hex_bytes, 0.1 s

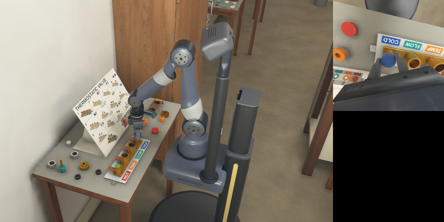R -119 1149 1358, 0 100 0, 16 0 -99, 39. Base. Camera 1218, 2 59 81, 100 -3 0

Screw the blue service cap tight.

7FA7FF8017FF801528874800800800
